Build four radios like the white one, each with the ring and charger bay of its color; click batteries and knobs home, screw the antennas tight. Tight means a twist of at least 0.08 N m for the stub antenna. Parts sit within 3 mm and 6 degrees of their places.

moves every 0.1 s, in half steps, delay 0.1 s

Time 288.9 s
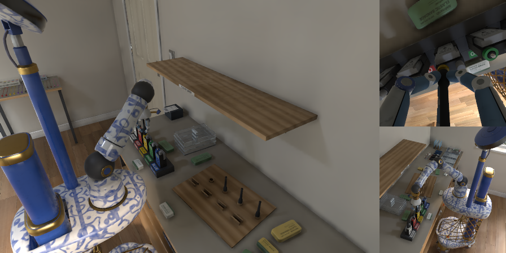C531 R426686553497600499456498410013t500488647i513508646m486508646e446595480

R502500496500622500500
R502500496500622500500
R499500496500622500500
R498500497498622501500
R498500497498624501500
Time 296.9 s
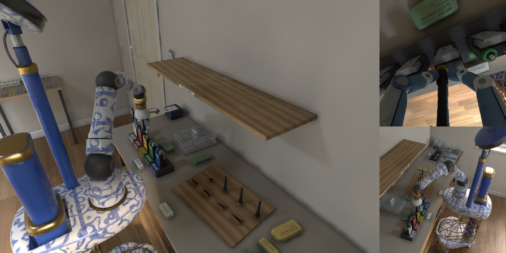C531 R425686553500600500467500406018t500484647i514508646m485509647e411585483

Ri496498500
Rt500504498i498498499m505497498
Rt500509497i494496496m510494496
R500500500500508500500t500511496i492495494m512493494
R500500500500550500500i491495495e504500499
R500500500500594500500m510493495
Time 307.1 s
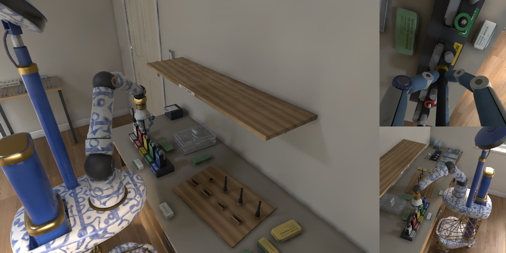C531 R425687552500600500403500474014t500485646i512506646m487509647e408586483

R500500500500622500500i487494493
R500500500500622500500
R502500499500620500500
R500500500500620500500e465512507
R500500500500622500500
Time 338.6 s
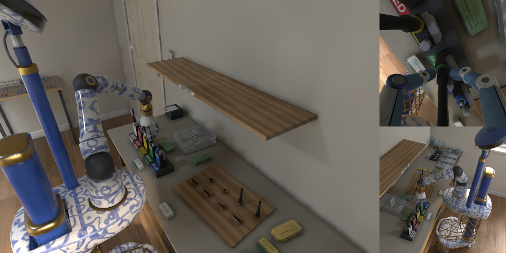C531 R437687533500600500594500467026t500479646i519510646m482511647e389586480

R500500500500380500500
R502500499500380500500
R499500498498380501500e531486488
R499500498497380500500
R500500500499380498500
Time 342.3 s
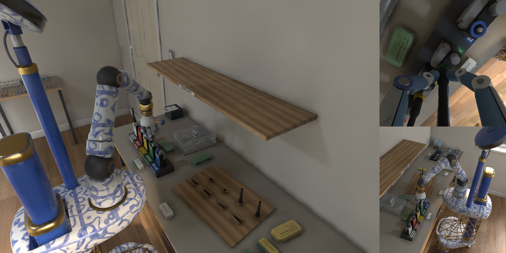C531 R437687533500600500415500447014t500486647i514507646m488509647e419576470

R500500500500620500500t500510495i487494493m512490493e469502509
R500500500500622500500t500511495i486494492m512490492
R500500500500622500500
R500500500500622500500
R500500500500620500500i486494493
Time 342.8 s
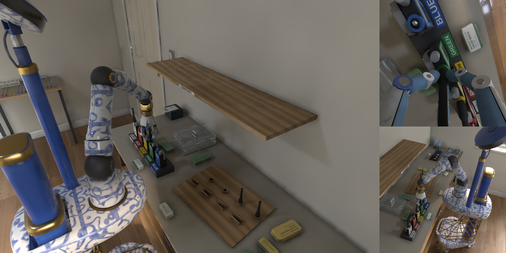C531 R437687533500600500414500551013t500486646i513507646m488508646e412577472

R500500500500620500500e467506510
R500500500500620500500
R500500500500622500500
R500500500500622500500m511489493
R500500500500622500500
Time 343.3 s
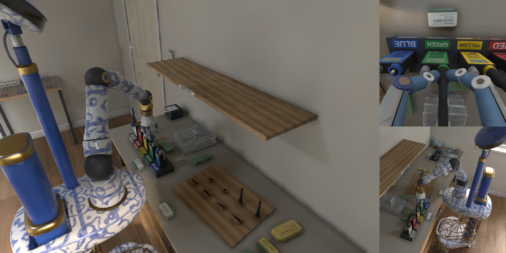C531 R437687533500600500507500600013t500486646i513507646m488508646e405579474

R500500500502620499500e463514511
R500500500502620499500
R500500500502620499500
R502500499500622500500
R502500499500622500500e461520515
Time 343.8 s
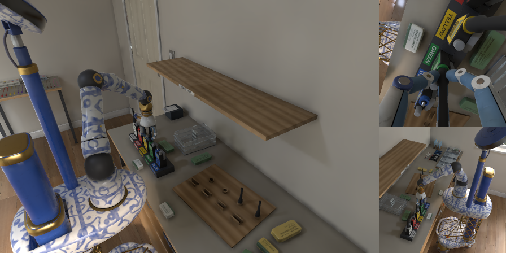C531 R437687533500600500592500540013t500486646i513507646m487508647e396582477

R500502500502620499500
R500500500502620499500
R500500500500622500500
R500500500500622500500e461532518
R500500500502616499500i486495493m512489492
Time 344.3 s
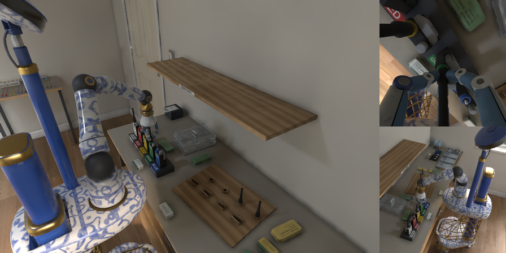C531 R436687533500600500577500436013t500486646i513507646m487508647e387587481

R500500500502594499500
R502500499500570500500
R502500499500558500500
R500500500500556500500m510487493e480520510
R500500500500556500500
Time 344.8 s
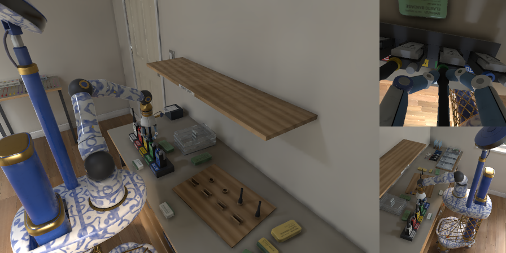C531 R436687533500600500514500401013t500486646i514506646m489509646e380593484

R500500500500554500500i484498492
R502500499500540500500
R502500499500526500500
R500500500500520500500i483499492m507485493
R500500500500492500500
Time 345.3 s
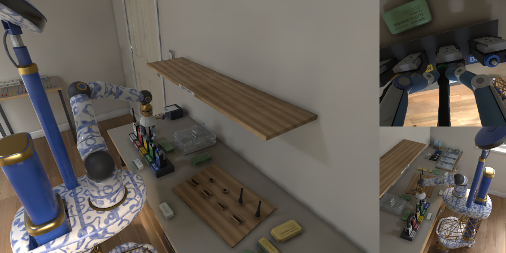C531 R436687533500600500478500402013t500486646i514505646m489510646e377597486

Ri483501493m507483493
hold
hold
hold
R500500500500502500500t500506498i492499497m505493497
R500500500500504500500t500501500i500499500m501500500
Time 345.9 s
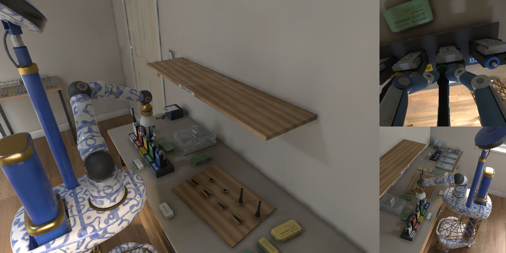C531 R436687534500600500484500401013t500486647i514506646m488509647e377597485

R500500500500502500500t500499500i501501500m499500500
R500496500t500498500i501501500m498500500
R502480499t500498499i501502499m497500499
R500460500t500497499i502502499
R499440498t500493500i505505500m493503500
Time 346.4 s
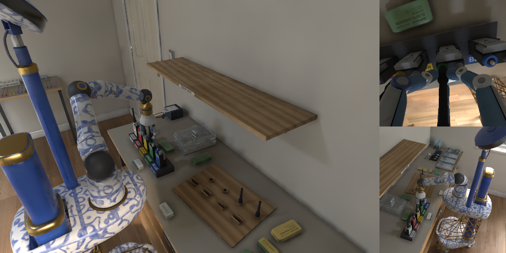C531 R437684533500600500483500402018t500483647i516506646m486511647e377596485

R500428500i504504501m494502500
R500422500m495501500e501478479
R502424499500498500500i501502501e502480480
R508438491500496500500
R521454484500494500500
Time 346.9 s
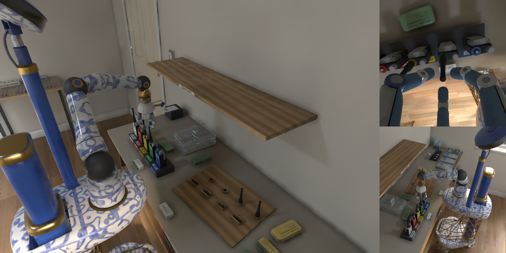C531 R437666533500600501484501401031t500476647i520511647m480512646e378590479

R540472467499490498500
R559484452500484497500
R575498437500478497500
R585506427500476497500
R588514424501476494500
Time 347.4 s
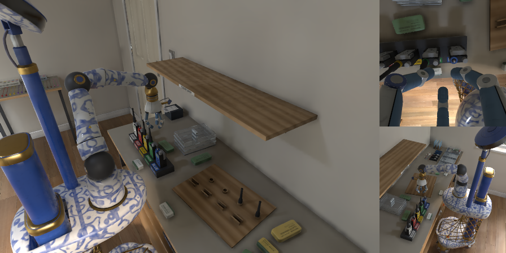C531 R451661521501600501497501400031t500476647i520511647m480512646e384583474

R588518424501474494500e547480492
R588520427501474494500
R589522426501476494500
R588524424501476494500
R586524425499476493500
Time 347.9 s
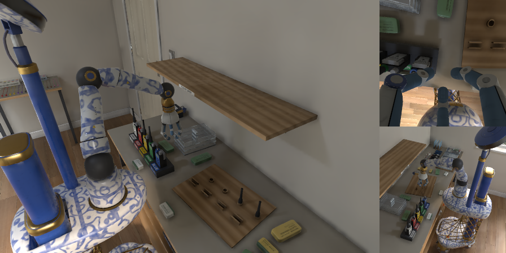C531 R474666502504600504520503402031t500476647i520511647m480512646e398577472

R588524427499476493500
R586526425499474493500
R586526425499474493500
R585524427501476492500e570508496
R586524425501476492500e573512496
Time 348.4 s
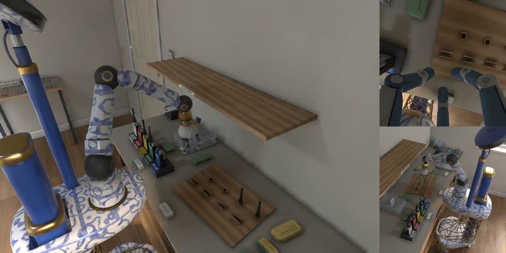C531 R497673483509599506542501409031t500476647i520511647m480512646e417576470

R586526425501476492500e577514491
R586526425501476492500e579516487
R586526425500474490500
R586526425500474490500
R586526425501476489500
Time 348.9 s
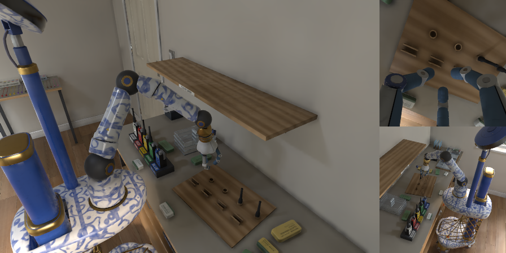C531 R520680464514599509561498421031t500476647i520511647m480512646e437580467

R586526428501476489500
R586526428500476487500
R588526427500476487500e576536464
R586526425500476487500
R588526427499476486500
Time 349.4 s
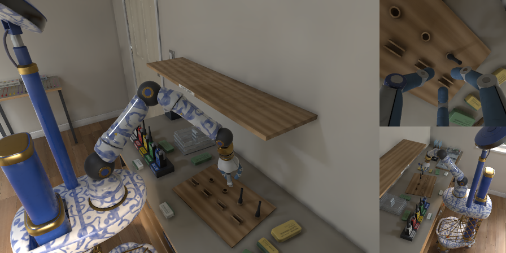C531 R543687444521597513576492436031t500476647i520511647m480512646e459588458

R587526430499476486500
R583524438499478488500
R578520450497480492500
R560516466496486495500
R540512479498490497500
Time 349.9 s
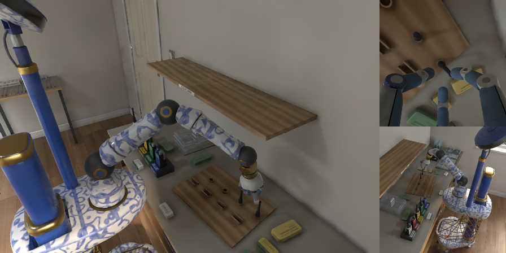C531 R565693428526595516586485452031t500476647i520511647m480512646e477601445

R518506491499496498500
hold
R501498502
hold
R498498501500498500500
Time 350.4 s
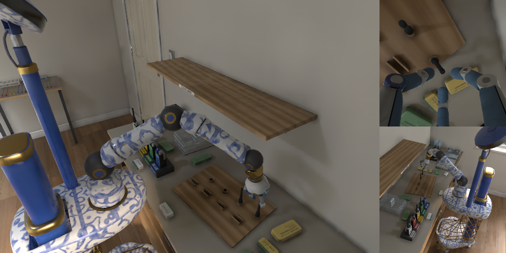C531 R568694426526595516588484455031t500476647i520511647m480512646e481606442

R484498505498494501500
R469500509494488502500
R463508514491486507500
R466520519489488511500e496508531
R476538518486496521500
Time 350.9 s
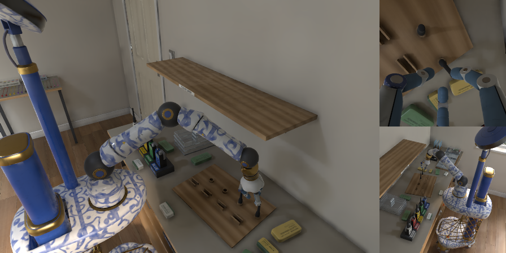C531 R562695428522597514591485463031t500476647i520511647m480512646e478603444

R489550519484504525500
R499554516487508523500
R507548509491508517500
R519542498494508512500
R534540489496506508500
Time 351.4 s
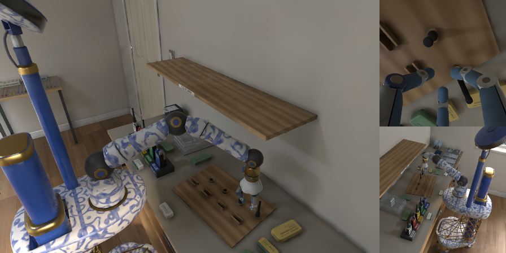C531 R561708432504600503592497460031t500476647i520511647m480512646e483617450

R544540481496504505500
R544540481498504504500
R530538487
R517532492
R509516498
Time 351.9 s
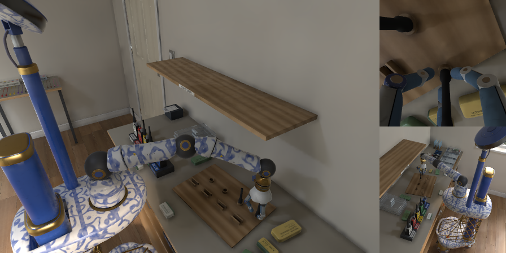C531 R570718427499600500590501457031t500476647i520511647m480512646e491637440

hold
hold
hold
Rt500504500i497498500m502499501
R500500500t500506500i495497500m504497501
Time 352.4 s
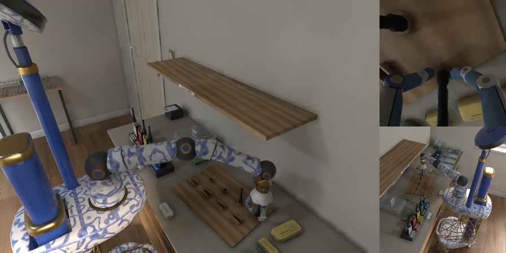C531 R570719427500600500590500457031t500476647i520511647m480512646e492639438

Rm504497500
Rt500506500i495497500m505496500
Rt500506500i495497500m506497500
Rt500506500i495497500m505497500
Rt500502499i498499499m502499499
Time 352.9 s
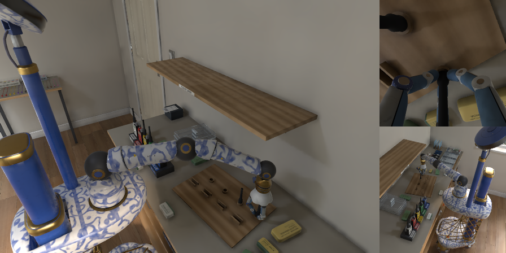C531 R570719427500600500590500457016t500485647i514508648m485508648e492639438

Rt500506496i492496495m507495495
Rt500511494i486492491m513492492
Rt500514493i482490489m517490489
R500496500i483490490
R500484500m516491490
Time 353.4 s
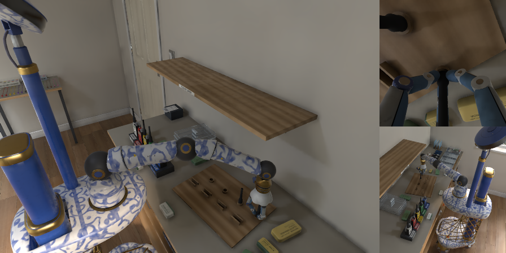C531 R570719427500600500590500457013t500486646i513507646m487508646e492639438

R499468498
R493452501502494499500m516491491
R482442503500486497500
R462440509504472495500
R443444514505456491500e454388548
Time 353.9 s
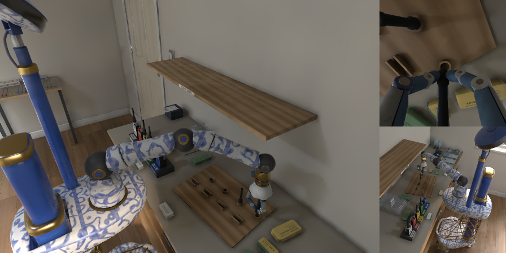C531 R568709428502600501593499464013t500486646i513507646m487508646e490630441

R425452520504440489500e441384545
R415458528503430490500
R414464536499426493500
R419468540495424494500
R424472546494424495500
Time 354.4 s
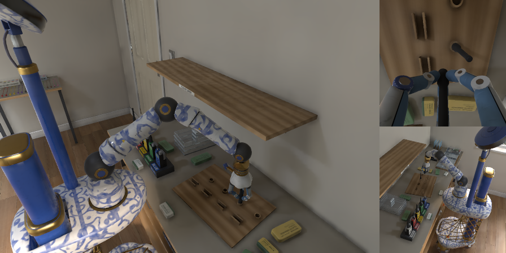C531 R548698435509599508597490520013t500486646i513507646m487508646e475601450

R427474549493424498500
R430476549493424498500
R432476553492424499500
R433478554492424499500e446458506
R432478555492424499500i483491490m515490491e445462504
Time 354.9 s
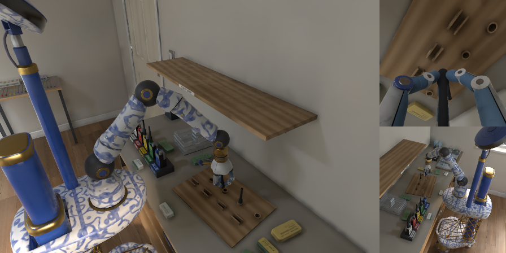C531 R529691448508599507561489578013t500486646i513507646m487508646e459584451

R433478554492424499500e448464498
R433478554493426501500e449468494
R434480556493426501500e451472492
R434480556494424499500e453474491
R433480554494424499500
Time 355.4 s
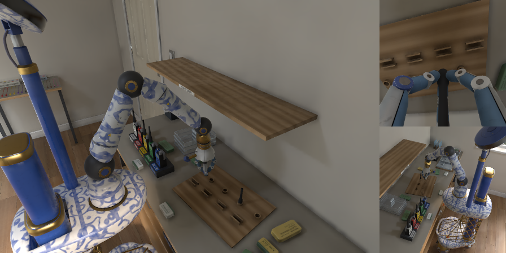C531 R511686462506600505497495600013t500486646i513507646m487508646e445575450

R433480554494426499500
R434480556493426501500
R434480556494424502500
R434480556496424501500
R434480556496424501500
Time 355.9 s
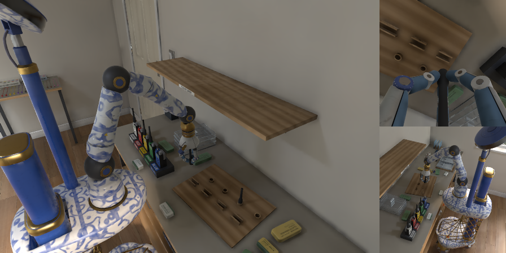C531 R494681476504600503434501575013t500486646i513507646m487508646e433570447

R434480556496426501500
R434482556497426502500
R432484555497424502500
R433484557498424501500
R434484556498424501500
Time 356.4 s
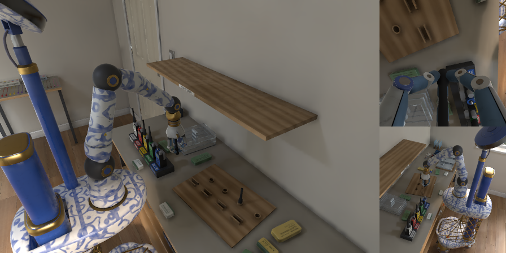C531 R476676491503600502401502516013t500486646i513507646m487508646e426567445

R434486556498424501500
R433490554498426501500
R433494554498426501500
R438502553498428501500
R441508551498432501500
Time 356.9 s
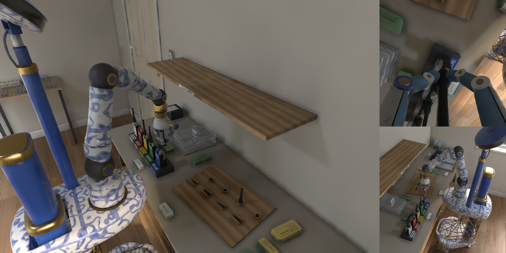C531 R459674505502600501414502449013t500486646i513507646m487508646e423567446

R451520541500444503500
R462530529500458503500
R479536516500476503500e504510528
R492536509500488500500
R497522502
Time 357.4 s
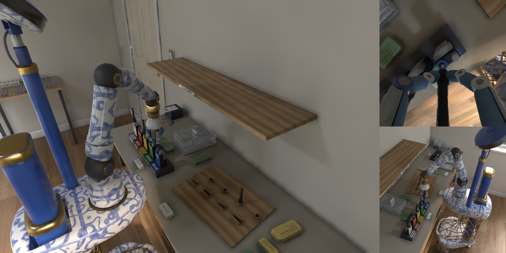C531 R449680514500600500440500420013t500486646i513507646m487508646e424569453

R500508500
hold
hold
hold
R502502499501500502500
R504508499
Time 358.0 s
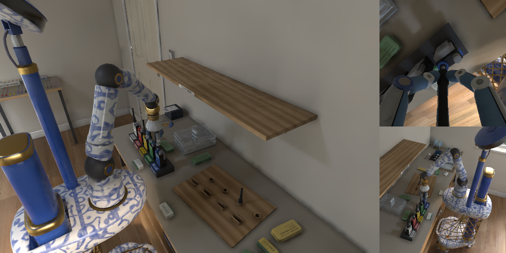C531 R449682514500600500441500419013t500486646i513507646m487508646e424570455

R504510499
R503510500
R500508500
R500508500
R500508500
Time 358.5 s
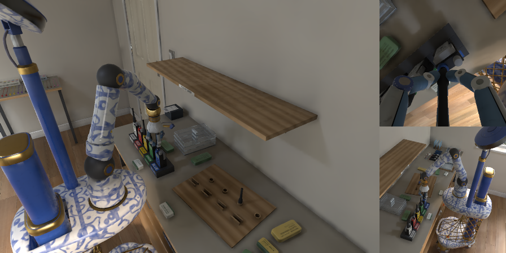C531 R449685514500600500441500419013t500486646i513507646m487508646e425571456

R500510500
R500508500
hold
R500500500
hold
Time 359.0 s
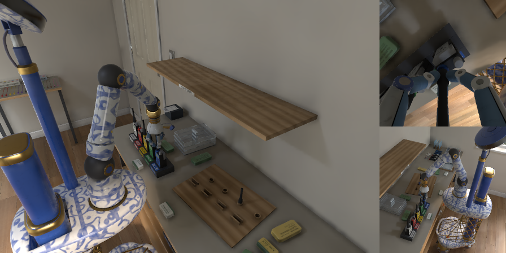C531 R449686514500600500441500419013t500486646i513507646m487508646e426571457

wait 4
R502500499500550500500
R502500499500600500500
R499500498500620500500
R499500498500622500500
R500500500500624500500
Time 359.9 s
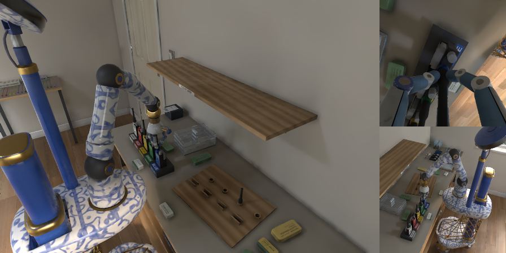C531 R449687514500600500407500463013t500486646i513507646m487508646e424571458

R500500500500624500500
R500500500500622500500
R499500498500622500500e477502510
R500500500500624500500
R498500501500622500500
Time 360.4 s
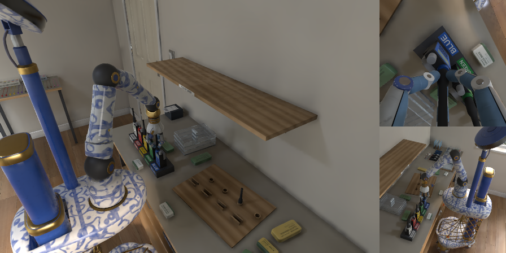C531 R449687514500600500426500567013t500486646i513507646m487508646e419571459

R500500500500622500500
R500500500500624500500t500513493m514490492
R498500501500624500500
R498500501502622499500e475504514
R501500502502622499500
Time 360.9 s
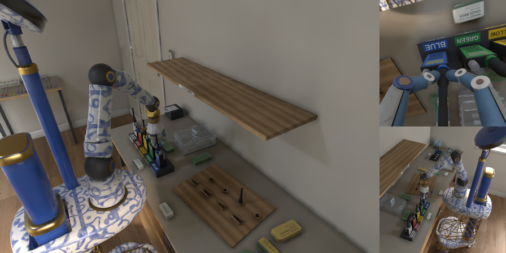C531 R449687514500600500528500596013t500486646i513507646m487508646e415572462

R501500502500624500500
R501500502500624500500
R501500502502622499500
R500500500502622499500
R500500500500622500500e469512519
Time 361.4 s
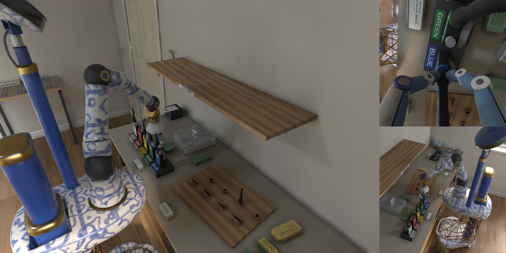C531 R449687514500600500598500517013t500487646i513507646m487508646e409573465

R501500502500622500500
R501500502502622499500
R503500500502624499500
R502500499500624500500e463520524
R500500500500624500500
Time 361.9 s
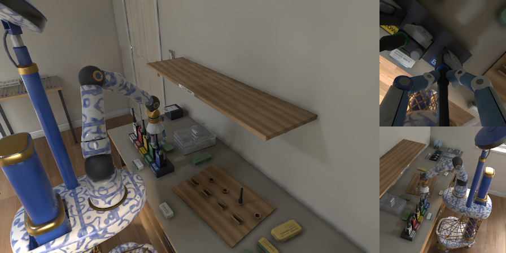C531 R449687514500600500559500419013t500487646i513507646m487508646e401576470

R500500500502622499500
R502500499502622499500
R502500499500622500500
R500500500500622500500
R499500498500614500500e444552538
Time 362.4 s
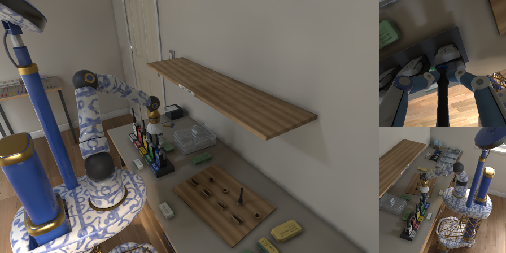C531 R449687514500600500453500411013t500487646i513507646m487508646e391582476

R500498500500574500500
Re479522516
R503500498500504500500
hold
hold
